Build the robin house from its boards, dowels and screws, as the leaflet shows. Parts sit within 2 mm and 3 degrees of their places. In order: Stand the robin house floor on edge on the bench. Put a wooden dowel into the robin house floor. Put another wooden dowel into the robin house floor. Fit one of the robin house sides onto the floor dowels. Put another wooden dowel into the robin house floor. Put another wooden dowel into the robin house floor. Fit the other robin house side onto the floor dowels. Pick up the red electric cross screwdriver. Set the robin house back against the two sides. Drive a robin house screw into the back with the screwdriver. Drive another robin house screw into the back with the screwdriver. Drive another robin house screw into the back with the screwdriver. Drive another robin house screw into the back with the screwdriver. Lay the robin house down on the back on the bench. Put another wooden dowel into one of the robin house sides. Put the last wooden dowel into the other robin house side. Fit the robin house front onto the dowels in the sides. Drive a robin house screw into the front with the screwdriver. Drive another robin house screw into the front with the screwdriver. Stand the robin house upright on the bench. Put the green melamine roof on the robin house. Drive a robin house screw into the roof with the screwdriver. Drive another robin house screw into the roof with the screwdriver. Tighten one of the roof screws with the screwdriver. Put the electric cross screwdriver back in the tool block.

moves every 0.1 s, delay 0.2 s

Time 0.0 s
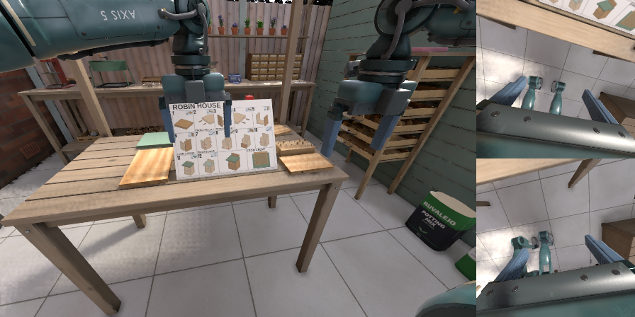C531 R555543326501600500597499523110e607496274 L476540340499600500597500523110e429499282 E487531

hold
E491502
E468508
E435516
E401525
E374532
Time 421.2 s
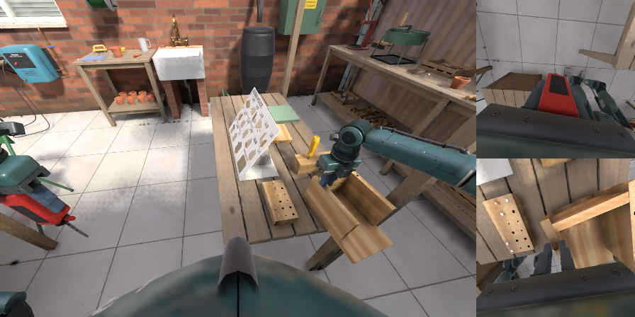C544 R572620343500600501599500517016e615556281 L397580297500600500600500501042e363540231 E500544

R500491500
R501494500
hold
R500499500
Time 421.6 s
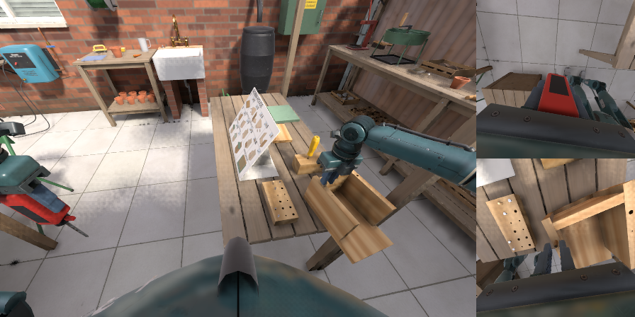C544 R572617343500600501599500517016e615555281 L397580297500600500600500501042e363541231 E500544

R499500500500500500484
hold
hold
hold
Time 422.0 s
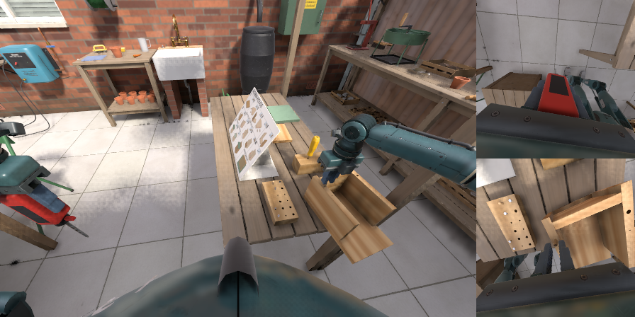C544 R572617343500600501599500517010e615554281 L397580297500600500600500501042e363540231 E500544

hold
hold
R501503500
R501508500
R500513500
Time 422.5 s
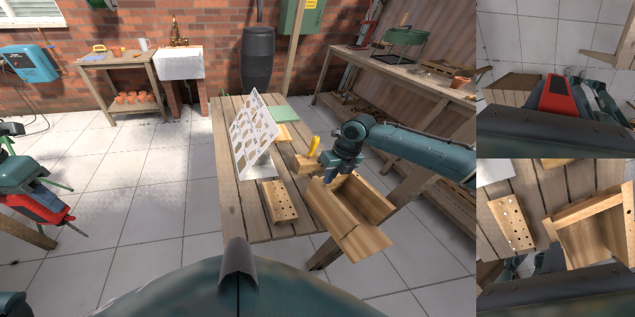C544 R572617343500600501599500517000e615554281 L397580297500600500600500501042e363540231 E500544

R500517500
R501522500
R501523500
R501523500
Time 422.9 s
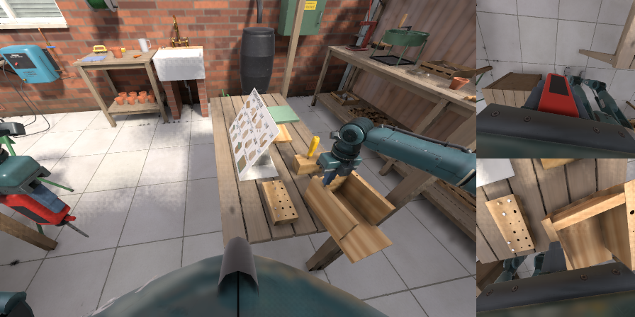C544 R573619343500600501599500517000e615555282 L397580297501600500600499501042e363541232 E500544

R501523500
hold
R501522500
hold
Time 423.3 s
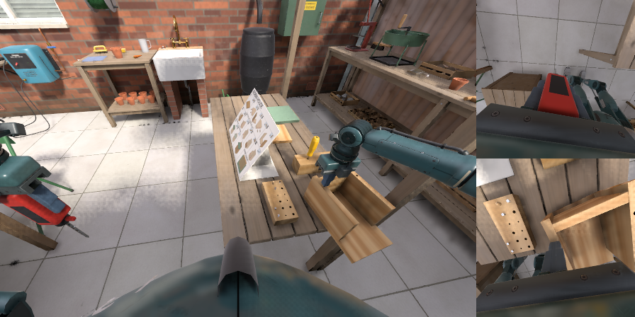C544 R573621344500600502599500517000e615556282 L398580297501600500600499501042e363541232 E500544

R501522500
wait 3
R502513499500500500500
R501505499
R501500499
R501495499
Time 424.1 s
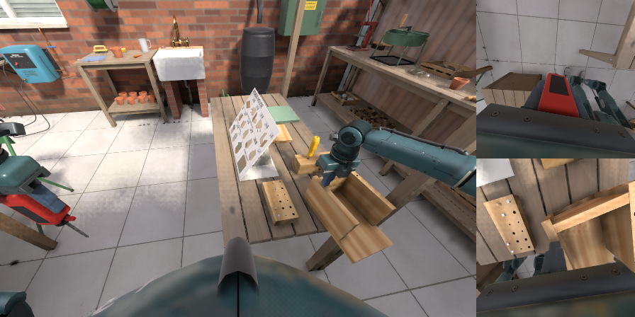C544 R572620343500600502599500517000e615556281 L397580297501600500600499501042e363541232 E500544

R501490499
R497489502501500500524
R483498510
R467508519499500500500
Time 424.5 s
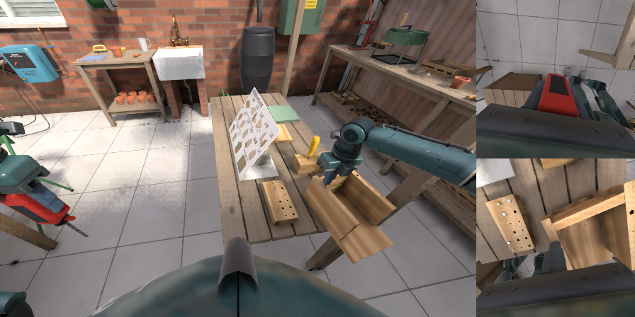C544 R572618343500600502599500517000e615555280 L397580297500600500600500501042e363541231 E500544

R460517523
R460522522
R460526522
R460527523500500500500e459511526
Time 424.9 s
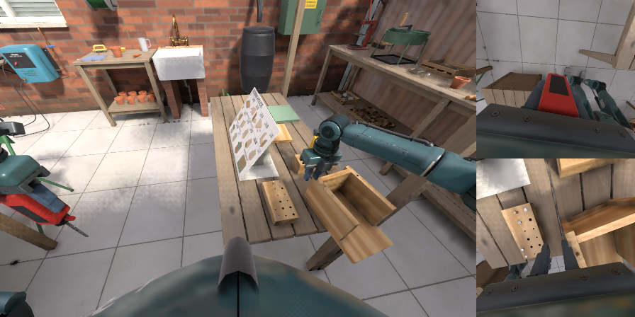C544 R559622350500600501599500517024e607558289 L397580297500600500600500501042e363540231 E500544

R461527522
R463526521500500500500
R470525516
R479522512
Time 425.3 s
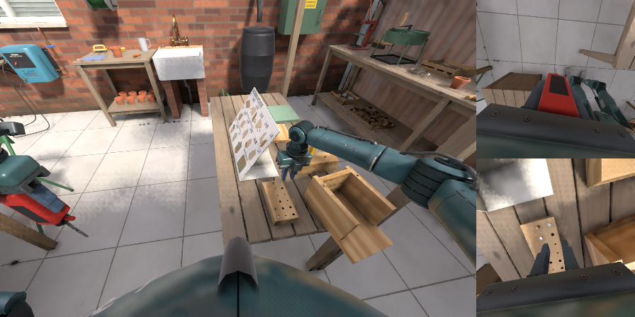C544 R542633360500600500599500517024e590563299 L397580297500600500600500501042e363540231 E500544

R488517508
R493512503
R498505501
hold
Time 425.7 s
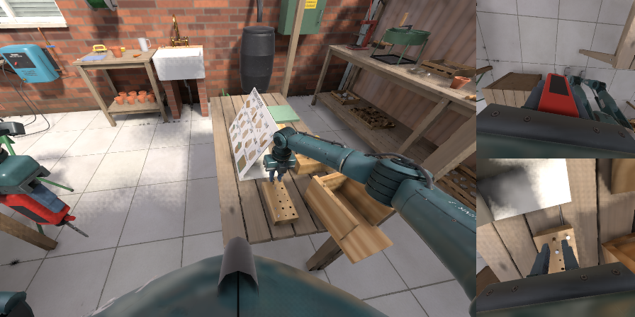C544 R534641364500600500599500517024e576568304 L397580297500600500600500501042e363540231 E500544

hold
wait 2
R500502501500500500497
R500505501499500500496
R500508501
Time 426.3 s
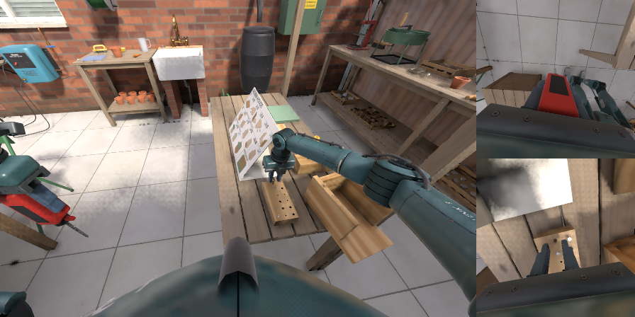C544 R534642364500600501599500517024e575569304 L397580297500600500600500501042e363540231 E500544

R500510501
R500509500
R500507500
hold
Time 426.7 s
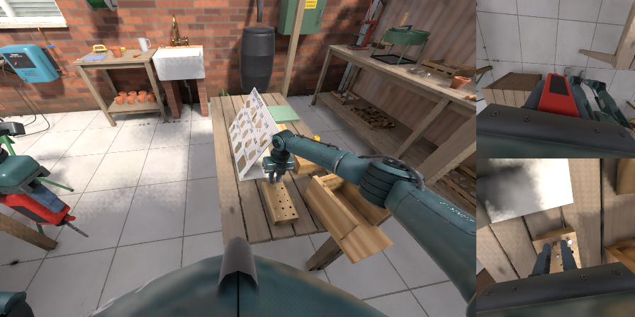C544 R534645365500600500599500517020e573570304 L397580297500600500600500501042e363541231 E500544

hold
hold
R500500500500500499480
hold
R500500500500500500500
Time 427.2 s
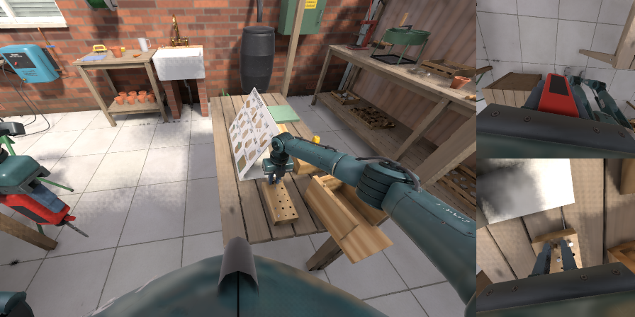C544 R534646365500600500599500517020e572571304 L397580297500600500600500501042e363541231 E500544

hold
hold
hold
hold
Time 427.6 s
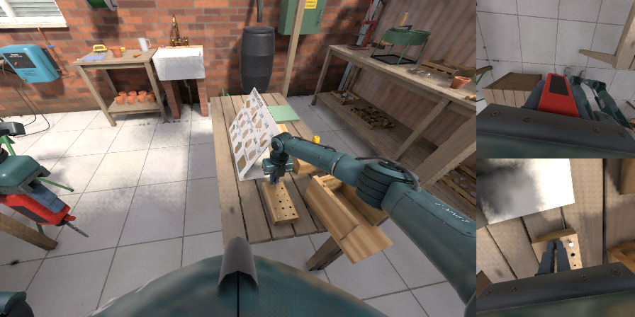C544 R534646365500600500599500517006e572570304 L397580297500600500600500501042e363541231 E500544

hold
R500496500
R500491500
R500483500
R503479500501499500500
R515477500506490498500
R529476500512481496500
